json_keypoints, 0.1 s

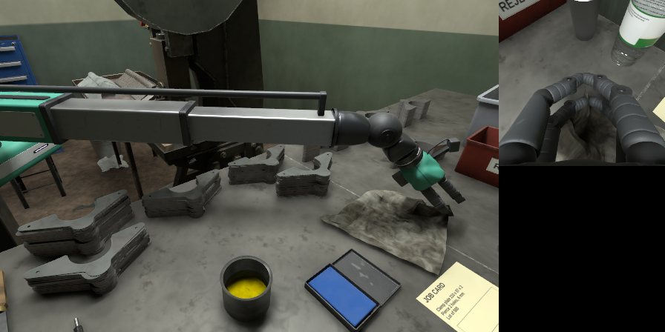R 1280 28 820, 74 1 -67, 1 -100 0, 0, tips 18 -3 147, 18 6 149, -18 17 145, -18 2 144. Camera 899 -538 1220, -12 85 -52, 99 14 -1
{"arm": {"points": [1190.6, 27.2, 900.6, 1279.9, 38.3, 820.5, 1280.1, 18.3, 820.4], "thumb": [18.4, -2.7, 147.4], "index": [18.4, 6.4, 148.5], "middle": [-18.4, 17.3, 144.6], "ring": [-18.4, 1.8, 143.6]}}

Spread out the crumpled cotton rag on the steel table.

{"arm": {"points": [1211.8, 18.6, 897.1, 1298.4, 27.6, 813.9, 1298.1, 7.6, 813.9], "thumb": [18.4, 24.9, 129.1], "index": [18.4, -34.7, 119.5], "middle": [-18.4, -13.8, 127.9], "ring": [-18.4, 29.7, 123.0]}}
